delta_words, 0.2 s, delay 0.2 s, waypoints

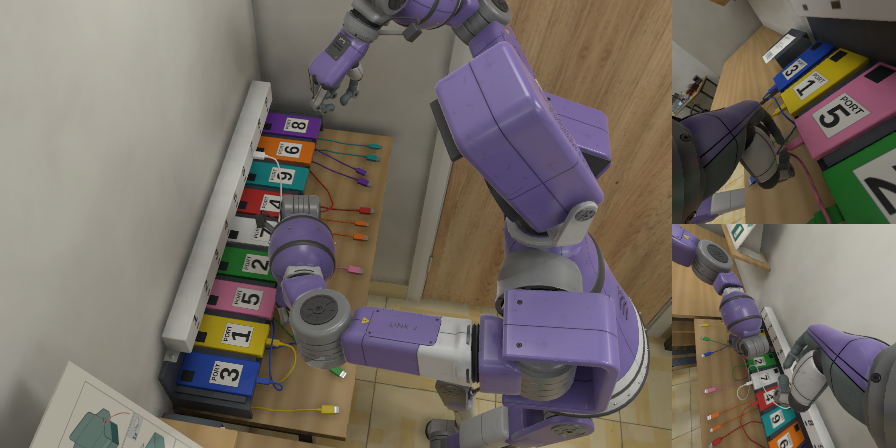R 3 815 832, 1 100 0, -81 1 -58, 4, tips 18 33 107, 18 61 108, 6 44 74, -10 40 66. L -86 1165 614, 5 100 3, 15 -4 99, 5, tips 18 -33 107, 18 -61 108, 6 -44 74, -10 -40 66. Base. Camera 2078, 0 82 58, 100 0 0

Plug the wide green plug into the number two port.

R right 0 tipaway 0 close 1t500499500i500501500m500499500r500500500 L right 2 up 14 near 2 tipaway 1t500501500i500500500m500500500r500500499 B500500500
